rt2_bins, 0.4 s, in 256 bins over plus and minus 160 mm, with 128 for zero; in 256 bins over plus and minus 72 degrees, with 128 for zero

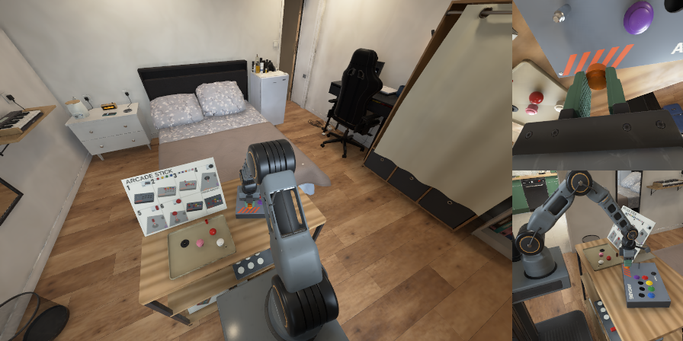R 513 -50 113, -1 0 -100, -38 -93 0, 23. Base. Camera 16 133 817, 68 -30 -67, -40 -92 0

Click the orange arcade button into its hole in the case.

0 139 60 124 128 128 128 255 128 128 128
